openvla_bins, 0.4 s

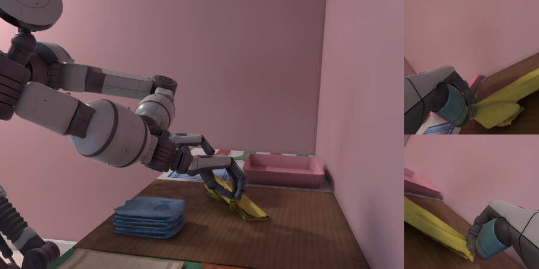R 87 172 1149, 49 83 24, 84 -53 11, 0, tips 22 54 151, 30 66 153, 6 68 154. L 11 115 1404, 49 84 24, -84 53 -12, 0, tips 22 -52 151, 30 -71 154, 6 -70 153. Base. Camera 401, 3 -99 -14

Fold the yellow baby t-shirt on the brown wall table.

122 133 128 127 128 131 0 128 128 128 128 128 128 128 128 128 121 135 127 127 128 130 1 128 128 128 128 128 128 128 128 128 128 128 128
